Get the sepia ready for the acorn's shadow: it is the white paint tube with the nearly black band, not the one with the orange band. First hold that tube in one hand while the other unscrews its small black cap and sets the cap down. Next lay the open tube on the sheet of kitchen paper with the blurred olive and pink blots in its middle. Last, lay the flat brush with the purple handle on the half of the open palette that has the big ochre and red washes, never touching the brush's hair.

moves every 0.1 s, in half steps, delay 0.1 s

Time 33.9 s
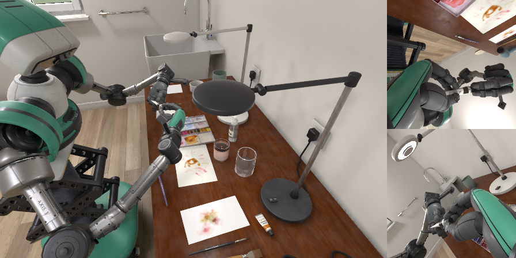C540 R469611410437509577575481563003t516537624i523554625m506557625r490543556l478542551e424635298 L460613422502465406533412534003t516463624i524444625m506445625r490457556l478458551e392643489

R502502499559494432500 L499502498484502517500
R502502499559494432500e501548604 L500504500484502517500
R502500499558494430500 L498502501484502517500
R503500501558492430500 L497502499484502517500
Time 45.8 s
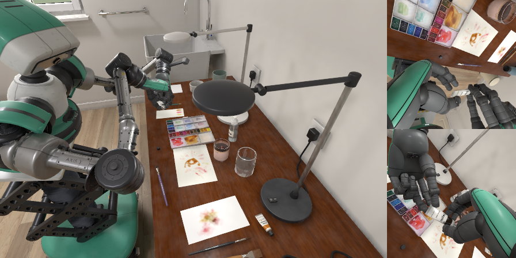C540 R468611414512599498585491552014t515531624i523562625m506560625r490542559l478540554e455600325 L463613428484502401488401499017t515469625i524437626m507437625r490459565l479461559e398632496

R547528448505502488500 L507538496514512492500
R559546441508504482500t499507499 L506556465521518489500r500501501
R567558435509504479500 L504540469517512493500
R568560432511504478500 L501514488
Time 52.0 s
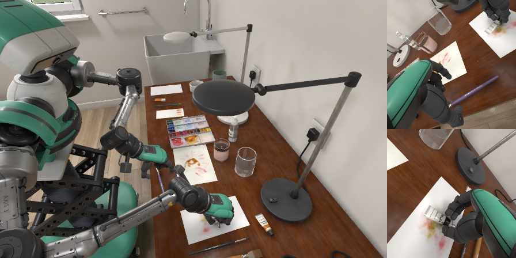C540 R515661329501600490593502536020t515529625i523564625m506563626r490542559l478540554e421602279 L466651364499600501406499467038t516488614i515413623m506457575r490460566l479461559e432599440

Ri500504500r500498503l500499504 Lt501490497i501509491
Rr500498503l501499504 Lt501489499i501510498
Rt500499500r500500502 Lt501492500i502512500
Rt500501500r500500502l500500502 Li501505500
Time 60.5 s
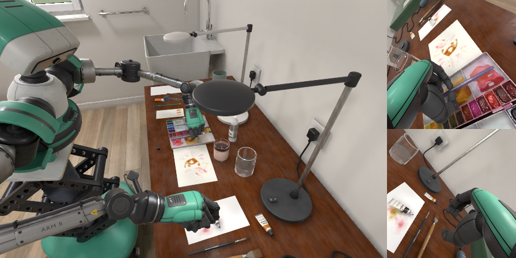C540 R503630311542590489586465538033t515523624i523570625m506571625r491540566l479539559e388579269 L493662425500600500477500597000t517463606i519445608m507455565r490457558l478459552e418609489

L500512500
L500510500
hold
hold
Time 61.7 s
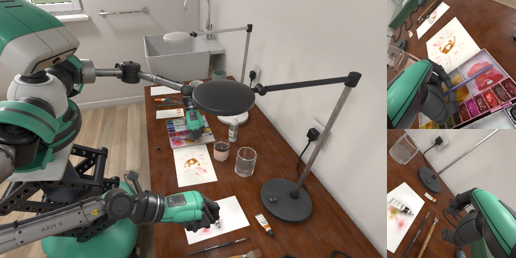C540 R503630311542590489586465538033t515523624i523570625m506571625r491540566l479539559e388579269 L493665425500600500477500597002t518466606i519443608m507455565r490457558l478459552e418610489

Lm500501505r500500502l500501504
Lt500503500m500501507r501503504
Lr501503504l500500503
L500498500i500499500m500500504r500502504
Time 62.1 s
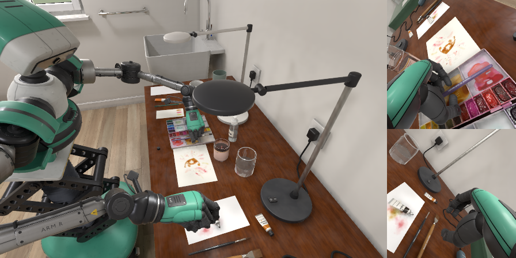C540 R503630311542590489586465538033t515523624i523570625m506571625r491540566l479539559e388579269 L493665425500600500477500597009t517471606i518436608m507457571r490460561l478460556e418611489

L500490500l500500502
L498480501m500500502r500499503l501501503
L498472501
L496470502499500498500
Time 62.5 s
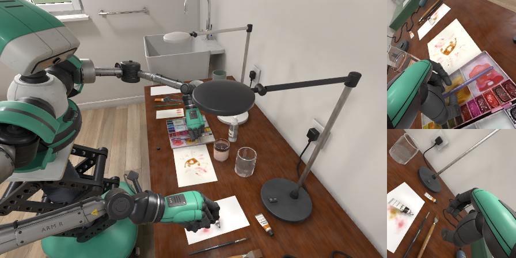C540 R503630311542590489586465538033t515523624i523570625m506571625r491540566l479539559e388579269 L493662425500600500477500597010t518471607i518435608m507457574r490460565l478460559e418610489

L486460508498500492500
L470450516498500483500
L453442527498500474500e440478571
L441438534497500470500
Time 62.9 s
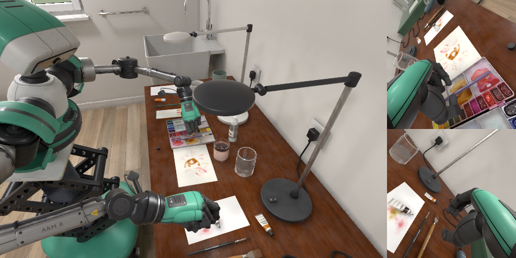C540 R504630311542590489586465538033t515523624i523570625m506571625r491540566l479539559e388579269 L489653428509600499477503597010t518471607i518435608m507457574r490460566l479461559e414607495

L439436535496500468500
L441442534497500470500
L450452529498500474500
L460460523499502480500
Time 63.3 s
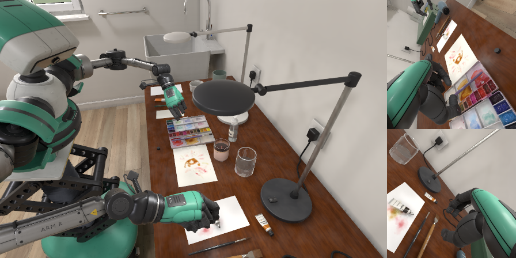C540 R503630311542590489585465538033t515523624i523570625m506571625r491540566l479539559e388579269 L477640435533594498478510597010t518471607i518435608m507457574r490460566l479461559e396603511

L472472515498502488500
L482482509498500492500
L491492505500500496500
hold
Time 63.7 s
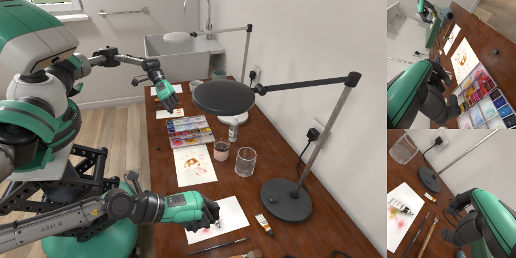C540 R503630311542590489586465538033t515523624i523570625m506571625r491540566l479539559e388579269 L472634438542591496480513597010t518471607i518435608m507457574r490460566l479461559e386601516

hold
hold
hold
hold
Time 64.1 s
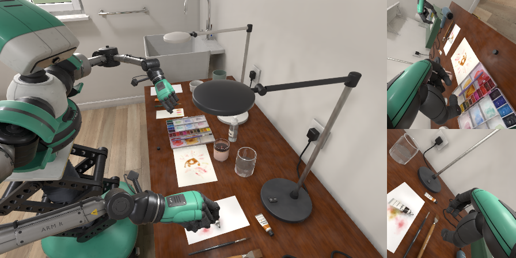C540 R503630311542590489586465538033t515523624i523570625m506571625r491540566l479539559e388579269 L472634439542591497480513597010t518471607i518435608m507457574r490460566l479461559e385601517

hold
hold
hold
hold
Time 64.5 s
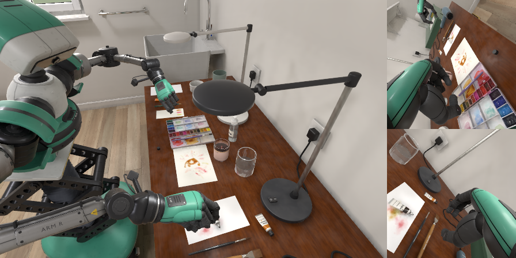C540 R503630311542590489585465538033t515523624i523570625m506571625r491540566l479539559e388579269 L472634439542591497480513597010t518471607i518435608m507457574r490460566l479461559e385601517

done
